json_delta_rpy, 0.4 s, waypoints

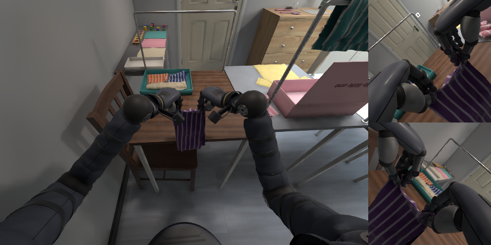R 547 -106 962, 35 19 -92, 80 44 40, 0, tips 16 40 125, 22 52 126, 4 49 126, -13 47 121, -28 49 110. L 548 -8 964, 35 -20 -92, -79 46 -40, 0, tips 15 -42 123, 21 -56 125, 4 -53 125, -13 -49 122, -28 -51 109. Base. Head -4 48. Camera 129 -6 1347, 67 -5 -74, -7 -100 0

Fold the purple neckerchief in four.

{"right": {"position": {"x": 48.6, "y": -1.6, "z": -23.3}, "rotation": {"roll": 0.6, "pitch": -1.3, "yaw": -0.2}, "thumb": {"thumb_x": 0.7, "thumb_y": 16.9, "thumb_z": -6.2}, "index": {"index_x": -1.9, "index_y": -10.4, "index_z": -4.1}, "middle": {"middle_x": 0.2, "middle_y": -3.7, "middle_z": -2.0}, "ring": {"ring_x": 0.0, "ring_y": 0.3, "ring_z": 0.3}, "little": {"little_x": -0.1, "little_y": 0.3, "little_z": 0.0}}, "left": {"position": {"x": 48.7, "y": -1.7, "z": -23.7}, "rotation": {"roll": -0.9, "pitch": -1.1, "yaw": 0.3}, "thumb": {"thumb_x": 1.2, "thumb_y": -10.1, "thumb_z": -4.0}, "index": {"index_x": -0.2, "index_y": 7.1, "index_z": -2.4}, "middle": {"middle_x": 0.4, "middle_y": 2.8, "middle_z": -1.3}, "ring": {"ring_x": 0.0, "ring_y": -0.4, "ring_z": 0.0}, "little": {"little_x": -0.1, "little_y": -0.4, "little_z": 0.0}}, "base": {"forward": 0.2, "left": 0.0, "turn_left": 0.0}}
